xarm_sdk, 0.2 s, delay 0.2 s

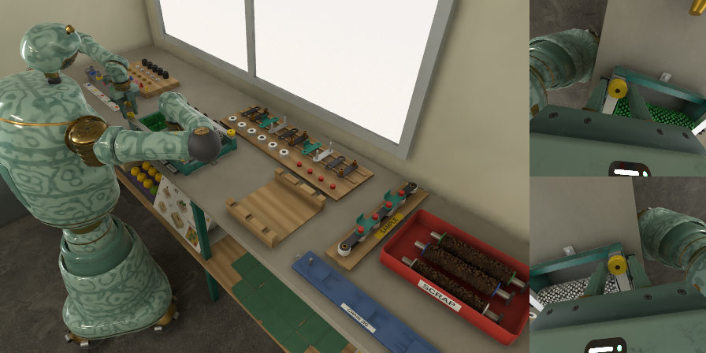R 360 -198 81, -1 1 -100, -100 3 1, 39. L 358 201 80, -1 0 -100, 100 10 -1, 39. Base. Camera -122 -1181 888, 50 56 -66, 74 -68 -2
right.set_servo_cartesian([359.7, -198.0, 80.7, 179.7, 0.3, -91.5])
right.set_gripper_position(304)
left.set_servo_cartesian([357.9, 201.4, 79.9, -179.2, 0.1, 95.6])
left.set_gripper_position(299)
base.move(0.0, 0.0, 0.0)

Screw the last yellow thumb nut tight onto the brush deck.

right.set_servo_cartesian([359.9, -197.4, 80.0, 180.2, 0.4, -36.7])
left.set_servo_cartesian([357.9, 201.0, 80.1, -179.6, -0.7, 150.4])
base.move(-0.1, 0.0, 0.0)
